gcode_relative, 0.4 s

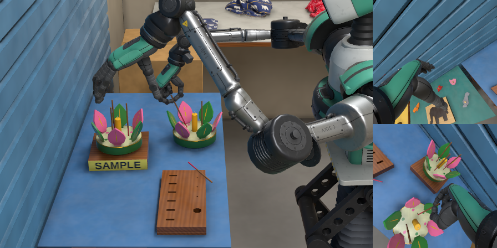R 503 -441 955, -29 -6 -96, 92 25 -29, 0, tips 18 37 106, 19 52 108, 6 45 62, -10 43 56, -22 42 51. L 556 246 1306, 1 0 -100, -100 0 -1, 96, tips 15 12 123, 21 -106 124, 4 -106 125, -13 -107 122, -28 -104 102. Base. Camera 396 1381 1831, 3 -88 -47, -100 -3 -1

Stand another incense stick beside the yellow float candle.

T1 G91 G1 X0.6 Y-0.1 Z-5.8
